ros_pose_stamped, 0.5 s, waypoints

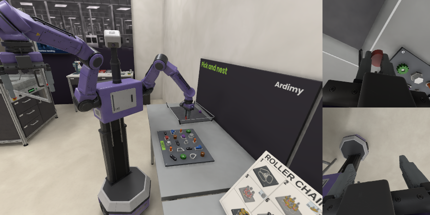R 350 -471 1369, 0 0 -100, 0 -100 0, 94. L 370 440 970, 0 1 -100, 97 -23 -1, 22. Base. Camera 996 -501 1515, -65 65 -39, 70 71 1
right_pose: {position: {x: 0.3496, y: -0.4715, z: 1.3690}, orientation: {x: 1.000, y: 0.000, z: 0.001, w: 0.001}}
right_gripper: {position: 0.0940}
left_pose: {position: {x: 0.3703, y: 0.4398, z: 0.9697}, orientation: {x: -0.785, y: -0.620, z: -0.001, w: 0.004}}
left_gripper: {position: 0.0223}
base: {forward: 0.0000, left: 0.0000, turn_left: 0.000}

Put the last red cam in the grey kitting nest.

right_pose: {position: {x: 0.3497, y: -0.4718, z: 1.3687}, orientation: {x: 1.000, y: -0.001, z: 0.001, w: 0.000}}
left_pose: {position: {x: 0.5074, y: 0.2869, z: 0.9688}, orientation: {x: -0.711, y: -0.703, z: 0.003, w: 0.001}}
left_gripper: {position: 0.0002}
base: {forward: 0.0000, left: -0.0001, turn_left: 0.000}
